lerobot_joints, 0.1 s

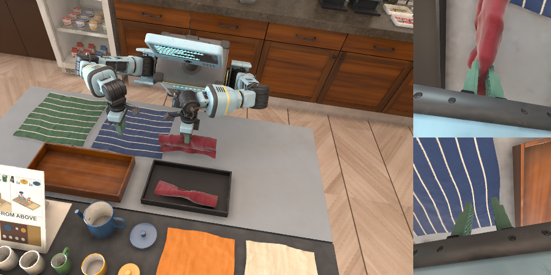R joints 160 40 -98 90 -69 100 -41, 574 -234 114, 0 0 -100, 100 1 0, 33. L joints 157 16 -95 83 114 -95 -25, 559 49 97, -1 0 -100, -100 2 1, 13. Torso joints 160. Base. Camera 1393 156 1010, -69 -2 -73, -12 99 9
{"right_j1.pos": 159.8, "right_j2.pos": 40.5, "right_j3.pos": -98.3, "right_j4.pos": 89.6, "right_j5.pos": -68.6, "right_j6.pos": 100.0, "right_j7.pos": -41.3, "right_grip.pos": 30, "left_j1.pos": 156.6, "left_j2.pos": 16.3, "left_j3.pos": -95.4, "left_j4.pos": 82.6, "left_j5.pos": 113.9, "left_j6.pos": -95.1, "left_j7.pos": -24.8, "left_grip.pos": 12, "t1.pos": 160.2, "forward.pos": 0.0, "left.pos": 0.0, "turn_left.pos": 0.0}

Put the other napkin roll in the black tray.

{"right_j1.pos": 159.8, "right_j2.pos": 40.5, "right_j3.pos": -98.3, "right_j4.pos": 89.6, "right_j5.pos": -68.6, "right_j6.pos": 100.0, "right_j7.pos": -41.3, "right_grip.pos": 30, "left_j1.pos": 156.2, "left_j2.pos": 16.2, "left_j3.pos": -95.4, "left_j4.pos": 81.2, "left_j5.pos": 113.5, "left_j6.pos": -95.5, "left_j7.pos": -26.1, "left_grip.pos": 7, "t1.pos": 160.2, "forward.pos": 0.0, "left.pos": 0.1, "turn_left.pos": 0.0}
